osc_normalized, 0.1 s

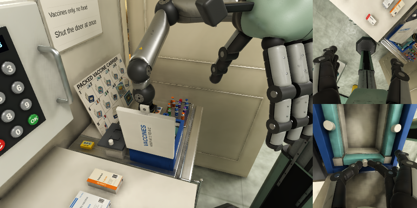R 444 -275 111, -10 7 -99, -87 48 13, 10, tips 0 -14 144, 23 78 145, 0 14 146, -23 78 145. L 407 61 526, 0 0 -100, 0 -100 0, 126, tips 0 76 145, 23 -74 147, 0 -74 147, -23 -74 147. Base. Camera 595 230 665, -26 -78 -57, -95 31 1

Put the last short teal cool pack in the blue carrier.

[0.000, 0.002, -0.004, 0.006, 0.005, -0.003, 1.00, 0.000, 0.000, 0.000, 0.000, 0.000, 0.000, 0.000, 0.000, 0.000, 0.000, 0.000, 0.000, 0.000, 0.000, 0.000, 0.000, 0.000, 0.000, -1.00, 0.000, 0.000, 0.000, 0.000, 0.000, 0.000, 0.000, 0.000, 0.000, 0.000, 0.000, 0.000, 0.000, 0.000, 0.000]
